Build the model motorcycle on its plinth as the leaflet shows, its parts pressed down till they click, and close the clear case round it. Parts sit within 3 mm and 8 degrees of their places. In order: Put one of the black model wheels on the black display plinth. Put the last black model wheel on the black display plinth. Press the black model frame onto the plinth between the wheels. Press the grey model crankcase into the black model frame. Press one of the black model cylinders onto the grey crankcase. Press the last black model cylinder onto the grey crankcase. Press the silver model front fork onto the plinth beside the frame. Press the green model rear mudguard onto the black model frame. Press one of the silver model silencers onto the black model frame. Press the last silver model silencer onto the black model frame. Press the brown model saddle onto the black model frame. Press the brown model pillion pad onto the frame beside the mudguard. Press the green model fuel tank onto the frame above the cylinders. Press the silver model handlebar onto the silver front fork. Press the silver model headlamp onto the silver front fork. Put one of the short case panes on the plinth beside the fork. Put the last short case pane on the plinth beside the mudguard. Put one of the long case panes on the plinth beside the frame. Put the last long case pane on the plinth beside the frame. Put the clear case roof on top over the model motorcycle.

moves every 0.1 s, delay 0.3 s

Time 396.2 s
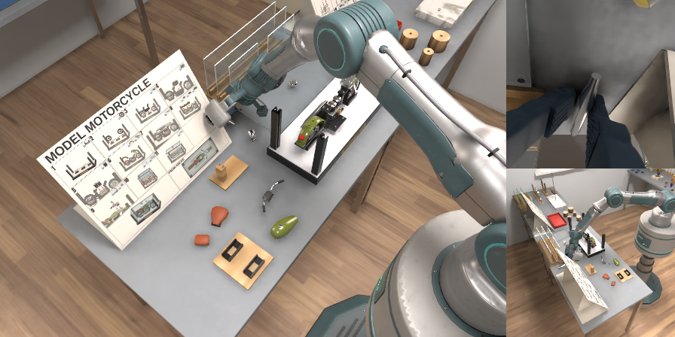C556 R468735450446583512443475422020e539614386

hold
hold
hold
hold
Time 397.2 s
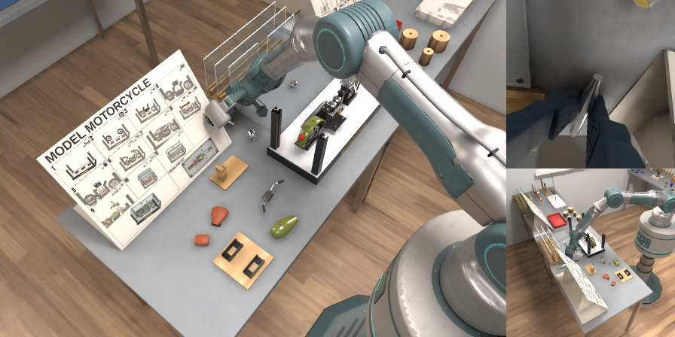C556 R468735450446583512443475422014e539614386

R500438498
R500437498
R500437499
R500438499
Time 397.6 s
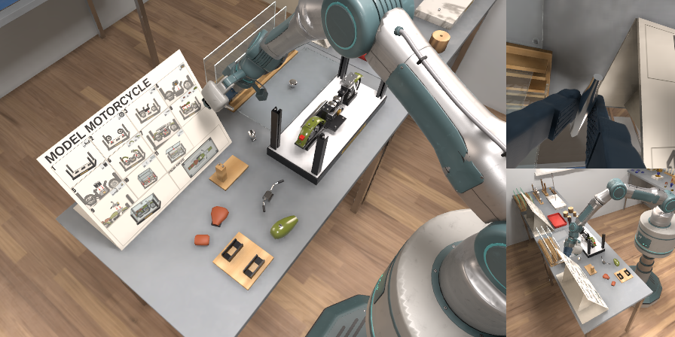C556 R468716450446583513443475422014e541600383

R500438498
R498438496500498500500
R493439489500493500500
R488444479501487499500
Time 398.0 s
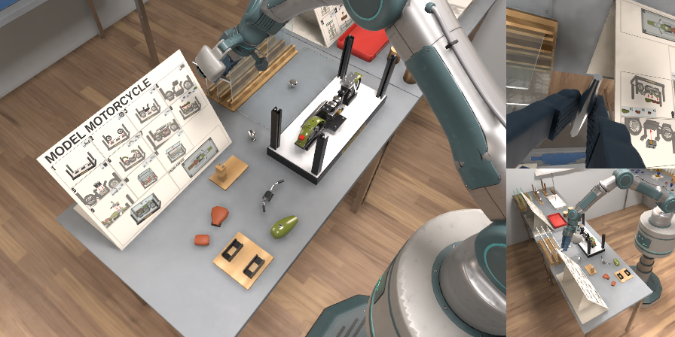C556 R468690450446583513443475422014e544583377

R482453467502481498500
R477462457503475497500
R474472451503470497500
R474481446503467497500
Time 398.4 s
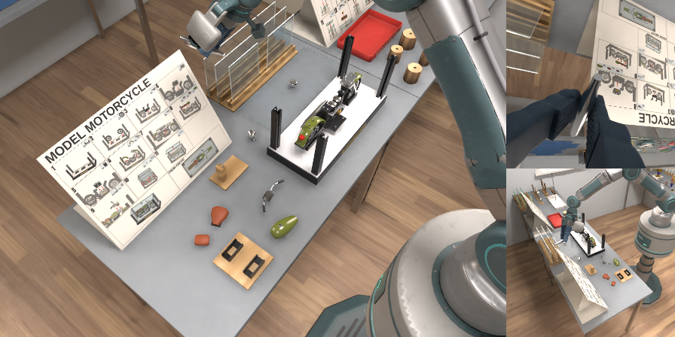C556 R465665444445583507454476414014e547570369

R476494442503466498500
R479505440503465498500
R483517441503465499500
R488525443502465499500
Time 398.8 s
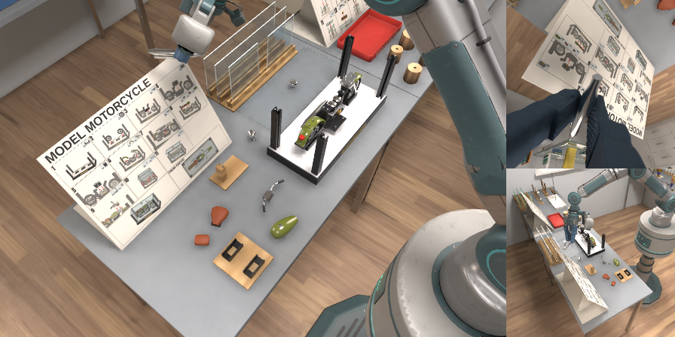C556 R454655423451586488494483402013e543566362

R492529444502465498500
R495530445502465498500
R500531446501464498500
R503531447500463498500
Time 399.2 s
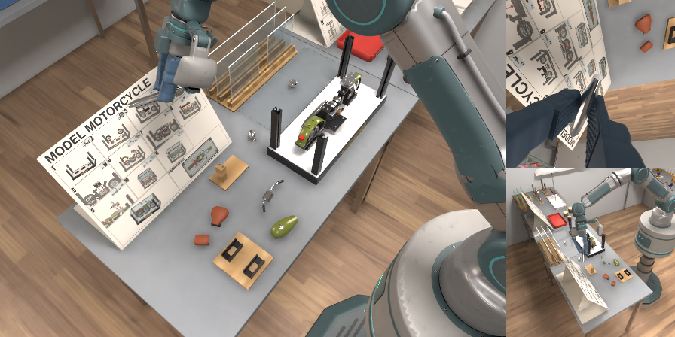C556 R447664399464588470544487411013e535569358

R506533448500462498500
R509534450500462497500
R512534452499461497500
R514534454498460496500
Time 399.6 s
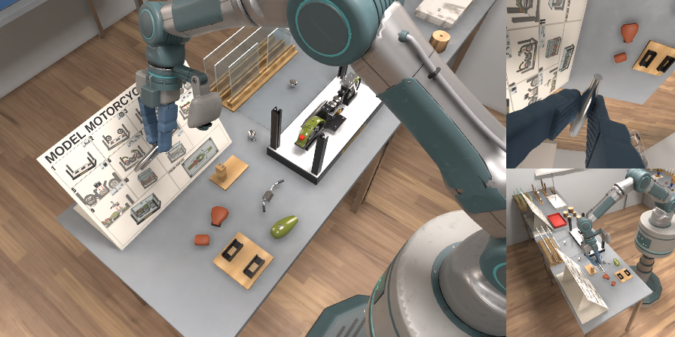C556 R447677376487590458584487447013e525575353

R517531458497459495500
R518528462497460495500
R518527466496462494500
R518529471497465493500
